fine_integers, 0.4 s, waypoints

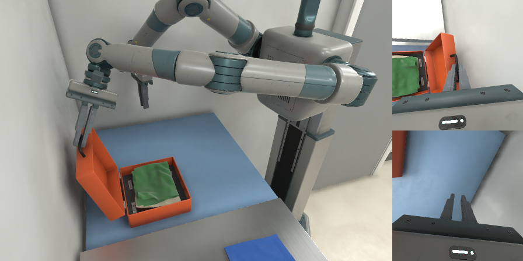R 539 -385 167, 0 0 -100, 4 -100 0, 21. L 852 -44 292, 48 26 -84, 88 -16 45, 8. Base. Camera 868 632 749, -42 -71 -57, -86 50 2
53924,-38460,16732,-31381,-655,30,2060,85246,-4400,29235,21388,19405,8398,764,0,0,0

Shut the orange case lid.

53933,-38391,16752,-31394,-656,29,2060,82359,-3903,30111,21374,19501,8372,499,31,-18,-6
